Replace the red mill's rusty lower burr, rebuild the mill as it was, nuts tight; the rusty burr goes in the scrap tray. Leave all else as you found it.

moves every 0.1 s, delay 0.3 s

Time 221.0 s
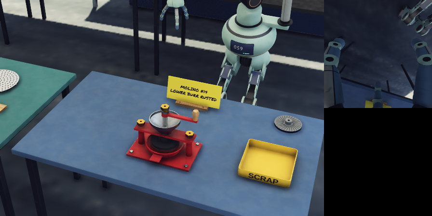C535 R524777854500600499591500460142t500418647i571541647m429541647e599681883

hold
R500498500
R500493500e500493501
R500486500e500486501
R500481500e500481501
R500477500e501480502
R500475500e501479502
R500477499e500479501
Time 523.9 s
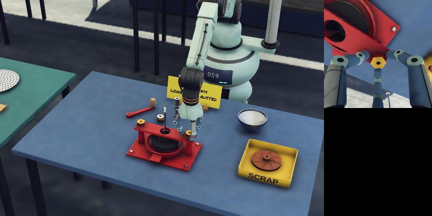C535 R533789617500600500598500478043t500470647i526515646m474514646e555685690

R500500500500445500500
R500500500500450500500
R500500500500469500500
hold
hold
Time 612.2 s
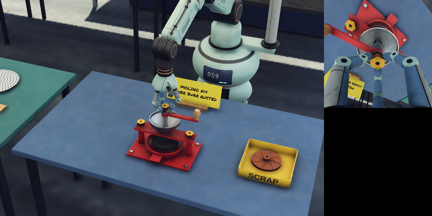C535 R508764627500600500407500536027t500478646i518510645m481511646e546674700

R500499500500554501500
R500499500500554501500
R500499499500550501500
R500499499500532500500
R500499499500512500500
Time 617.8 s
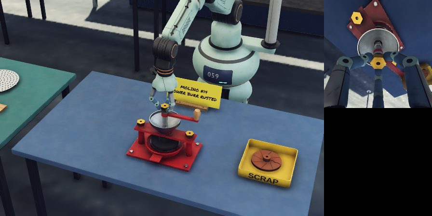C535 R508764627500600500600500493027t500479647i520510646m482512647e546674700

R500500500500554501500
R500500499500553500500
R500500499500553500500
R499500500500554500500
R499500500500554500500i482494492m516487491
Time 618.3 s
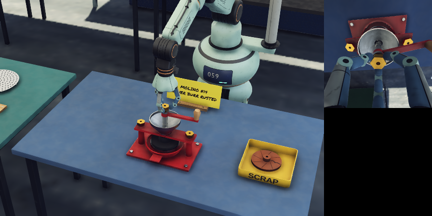C535 R508764627499600500546500411027t500479647i520510646m482512647e546674700

R499500500500554501500
R499500500500555501500
R499500500500555500500
R499500500500553500500
R499500500500553501500
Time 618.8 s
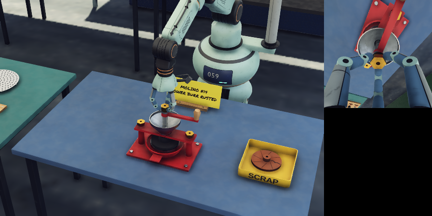C535 R509764627500600500451500413027t500479647i520510646m482511647e546674700

R499500500500555501500
R499500500500554501500
R499500500500554500500
R499500501500554500500
R499500501500555501500
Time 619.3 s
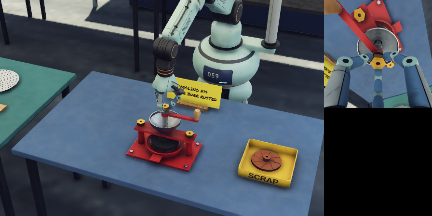C535 R509764627500600500400500497027t500479647i519510646m482511647e546674700

R500500501500553501500
R500500501500554501500
R500500501500554500500
R500500500500553500500
R500500500500550501500
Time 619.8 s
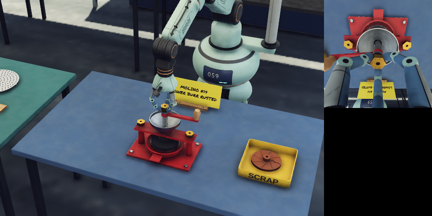C535 R508764627500600500444500583027t500479647i519510646m481511647e546674700

R500500500500531501500
hold
R500500500500502500500
hold
hold
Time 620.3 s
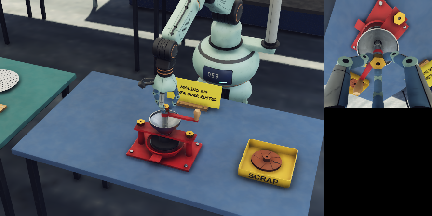C535 R508764627500600500528500596027t500479647i519510646m481511647e546674700

R500500500500498500500t500510496i487495494m513490493
R500500500500494500500t500504499i495498498m505496498
R500500500500485500500t500499500i501500500m499501500
R500500500500475500500t500497500i503501500m498502500
R500500500500463500500t500495500i505502500m497503500
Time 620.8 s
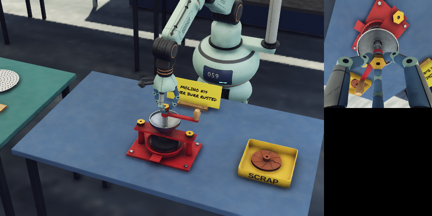C535 R508764627500600500529500596027t500479647i519510646m481511647e546674700

R500500500500452500500t500492499i508504500m493505499
R500500500500447500500t500493499i505503500m494504499
R500500500500447499500t500496499m497502499
R500500500501446499500t500499500
R500500500500445500500
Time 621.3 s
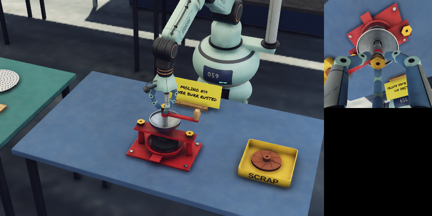C535 R508764627500600500473500596037t500474647i523513646m477513647e546674700

R500500500500446500500
R500500500500446500500
R500500500500446499500
R500500500500446499500
R500500500500446500500
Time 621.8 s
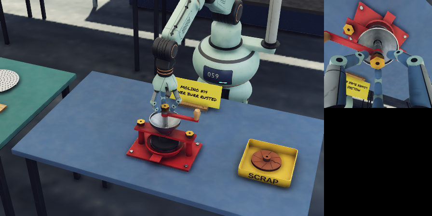C535 R508764627500600500404500528045t500470646i526515646m474516646e546674700

R500500500500446500500
R500500500500447500500
R500500500501446499500
R500500500501446499500
R500500500500446500500
